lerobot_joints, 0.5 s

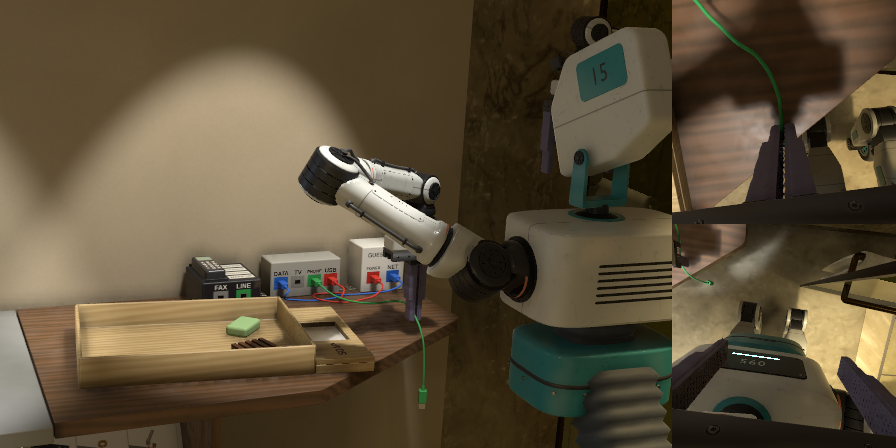R joints 154 18 -85 84 154 -114 84, 215 -50 359, 0 0 -100, 0 -100 0, 128. L joints -34 125 48 131 117 -77 64, 321 233 43, 0 0 -100, 4 -100 0, 3. Torso joints 203. Base. Camera -1368 1054 642, 91 -35 -22, -35 -94 4
{"right_j1.pos": 154.5, "right_j2.pos": 17.5, "right_j3.pos": -85.0, "right_j4.pos": 83.6, "right_j5.pos": 153.7, "right_j6.pos": -113.6, "right_j7.pos": 84.1, "right_grip.pos": 100, "left_j1.pos": -33.7, "left_j2.pos": 125.3, "left_j3.pos": 47.7, "left_j4.pos": 131.5, "left_j5.pos": 117.3, "left_j6.pos": -77.1, "left_j7.pos": 64.3, "left_grip.pos": 3, "t1.pos": 203.4, "forward.pos": 0.0, "left.pos": 0.0, "turn_left.pos": 0.0}

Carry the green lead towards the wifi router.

{"right_j1.pos": 154.4, "right_j2.pos": 17.6, "right_j3.pos": -85.0, "right_j4.pos": 83.8, "right_j5.pos": 153.7, "right_j6.pos": -113.5, "right_j7.pos": 84.1, "right_grip.pos": 100, "left_j1.pos": -30.7, "left_j2.pos": 125.5, "left_j3.pos": 55.9, "left_j4.pos": 117.0, "left_j5.pos": 125.5, "left_j6.pos": -92.0, "left_j7.pos": 36.8, "left_grip.pos": 4, "t1.pos": 203.9, "forward.pos": 0.2, "left.pos": 0.0, "turn_left.pos": 0.0}
